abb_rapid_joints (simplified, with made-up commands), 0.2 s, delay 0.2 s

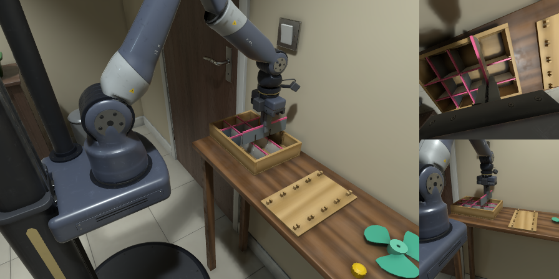R joints 6 43 88 0 49 -4, 521 -46 108, 0 0 -100, -3 -100 0, 3. Torso joints 552. Base. Camera -13 -619 590, 41 72 -56, 86 -51 -3
MoveAbsJ [5.7,43.1,87.6,0.0,49.4,-4.0], v10, fine, tool0;
g_MoveTo 3.1;
Set_torso [551.6];
Set_base [0.0,0.0,0.0];

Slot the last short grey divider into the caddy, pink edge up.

MoveAbsJ [5.3,43.3,87.5,0.3,49.2,-5.1], v10, fine, tool0;
g_MoveTo 0.1;
Set_base [0.1,0.1,0.0];
